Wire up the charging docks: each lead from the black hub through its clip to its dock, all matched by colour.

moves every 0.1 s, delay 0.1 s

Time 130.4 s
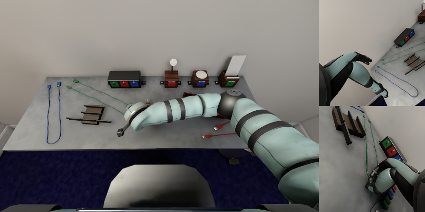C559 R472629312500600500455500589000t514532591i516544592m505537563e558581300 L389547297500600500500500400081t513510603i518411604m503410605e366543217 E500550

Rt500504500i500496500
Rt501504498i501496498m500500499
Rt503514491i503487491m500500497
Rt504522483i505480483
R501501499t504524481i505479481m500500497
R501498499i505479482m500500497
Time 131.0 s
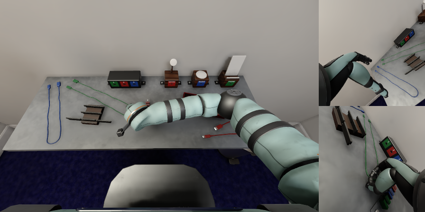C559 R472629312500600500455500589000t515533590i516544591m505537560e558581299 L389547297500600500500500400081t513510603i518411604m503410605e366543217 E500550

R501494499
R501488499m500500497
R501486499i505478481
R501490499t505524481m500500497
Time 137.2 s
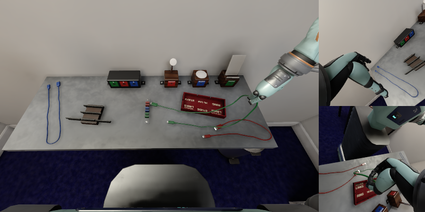C560 R578582304518597514414522453000t515534591i516543592m505538553e629561259 L389547297500600500500500400060t513510603i513412604m505463567e366543217 E500550

Lm500500496
Le499506507
Le498514513
Le498517517
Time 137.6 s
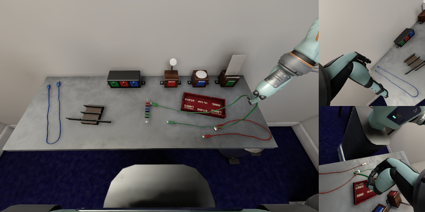C559 R578582304518597514414522453000t515534591i516543592m505538553e629561259 L388547297500600500500500400060t513511603i513412604m505463563e365547219 E500550

Re500501500 Le499518517
Le500516519
Le500516517
R505503496500498500500 L506503499499501500500t500495501i500506501e501512516
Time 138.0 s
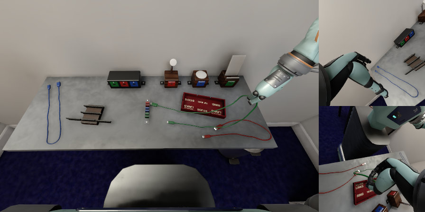C559 R578583304518597514414522453000t515534591i516543592m505538553e629562259 L389547297500600500500500400060t513511603i513412604m505463563e365555227 E500550

R512510493499494501500 L515510502498501500500t500491500i500511495e500508509
R519519489497491502500e506502482 L525517505497502500500t500489495i500512491e500501507
R525526486496488503500e508498477 L534524507495503500500t500487488i500509488e500496508
R528529485496486503500e507499477 L540528508493503500500t500488487i500508489e499491512
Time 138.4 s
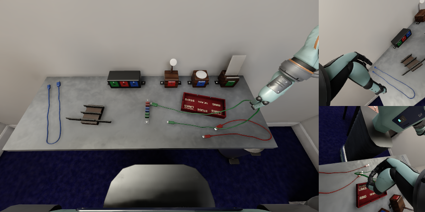C559 R584589301514598513419519444000t515534591i516543592m505538553e632562251 L397553299499600496497496400042t513500602i513427599m505463563e366555231 E500550

R528531486496486503500e505501481 L543531509493503500500t500488491i500510494
R528532489496487502500e503501486 L544533510494503500500t500492497i500502499
R528532493496488502500e502500491 L544534511494504499500t500494499i501506498m500500499
R527533497496489502500e500504497 L544533510496504499500t500498499i500503499m501500500
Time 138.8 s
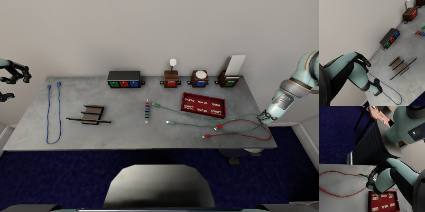C559 R595604296507599509432511428000t515534591i516543592m505538553e633563245 L415568303498599485493485401025t513486591i513434592m505463563e366547239 E500550

R526533501496490502500e498507503 L542532509499503499500t500498499i500505499e506481530
R525533504497491502500e496512507 L541532508501503499500t500501500i500501501m500500501e507516541
R523532506497492502500e494513511 L543533509504504498500t500499500i500502500m499500500e511542548
R519528506497493501500e494511512 L543531509505504498500t501490497i502511496m500500498e517551546
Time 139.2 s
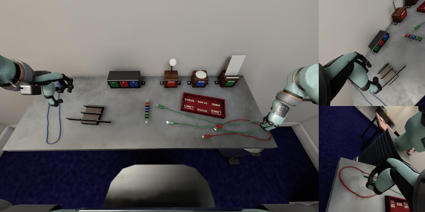C560 R607619296502600503443504418000t515534591i516543592m505538553e631567247 L433583307497599484488483402021t513485591i514438592m505463563e369549255 E500550

R514520505498495501500e494509510 L539528507506504498500t501498500i500500499m500500499e530580539
R510514503499497500500e496507508 L535526505507503499500i500497501m500500501e544601527
R506508501e497503505 L534526505507502498500i499494502m500500501e547584515
L535526506507502498500e541556506
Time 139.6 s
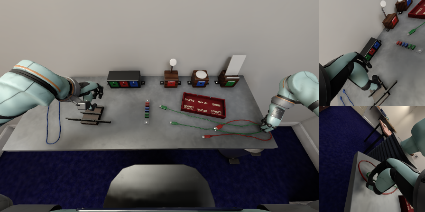C560 R613628298500600500448500415000t515534591i516544592m505538553e630570250 L450596310499600492483492402017t514482590i514440591m505463562e385584267 E500550

L530522505506502499500e532537502
L522517503504502500500
L512510501
hold
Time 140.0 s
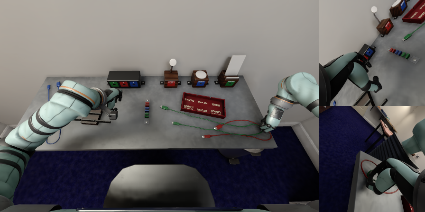C560 R613628299500600500448500414000t515534591i516543592m505538553e630570250 L462605313499600499480499402019t514483591i514439591m505463562e395595269 E500550

L499499500501500499500
hold
hold
hold
